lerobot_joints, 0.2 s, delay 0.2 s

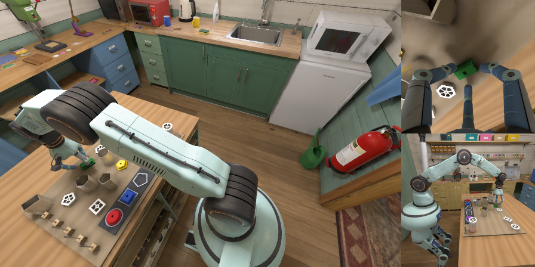R joints -5 49 64 -1 59 -3, 624 52 51, 0 0 -100, 99 14 0, 51, tips 0 -34 147, 29 17 146, -29 17 146. Torso joints 285. Base. Camera 1 141 669, 24 -57 -78, -92 -39 0
{"j1.pos": -4.7, "j2.pos": 49.1, "j3.pos": 64.5, "j4.pos": -0.8, "j5.pos": 59.1, "j6.pos": -2.8, "grip.pos": 36, "thumb_x.pos": 0.0, "thumb_y.pos": -33.7, "thumb_z.pos": 146.7, "index_x.pos": 29.4, "index_y.pos": 16.6, "index_z.pos": 146.4, "middle_x.pos": -29.0, "middle_y.pos": 17.1, "middle_z.pos": 146.5, "t1.pos": 284.7, "forward.pos": 0.0, "left.pos": 0.0, "turn_left.pos": 0.0}

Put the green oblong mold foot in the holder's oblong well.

{"j1.pos": -4.6, "j2.pos": 50.7, "j3.pos": 64.8, "j4.pos": -0.8, "j5.pos": 57.2, "j6.pos": -2.4, "grip.pos": 29, "thumb_x.pos": 0.0, "thumb_y.pos": -29.4, "thumb_z.pos": 146.7, "index_x.pos": 26.0, "index_y.pos": 15.5, "index_z.pos": 146.4, "middle_x.pos": -25.6, "middle_y.pos": 15.3, "middle_z.pos": 146.4, "t1.pos": 284.6, "forward.pos": 0.0, "left.pos": 0.2, "turn_left.pos": 0.0}
